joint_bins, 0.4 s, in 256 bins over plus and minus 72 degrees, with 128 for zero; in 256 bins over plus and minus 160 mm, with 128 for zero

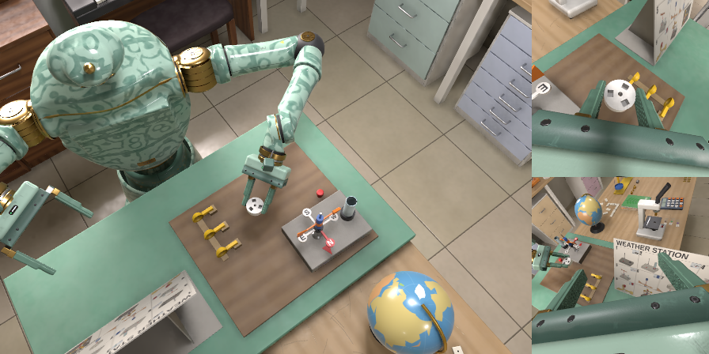R joints 118 38 -51 98 -120 100 -11, 567 -115 437, 57 58 -57, 71 -70 0, 110. L joints 124 85 -103 127 -94 50 -18, 514 262 173, 54 -56 -63, -72 -69 0, 45. Torso joints 196. Camera 952 169 1201, -44 13 -89, 35 94 -4

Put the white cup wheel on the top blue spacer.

128 128 128 128 128 128 128 255 138 125 132 124 87 150 177 83 128
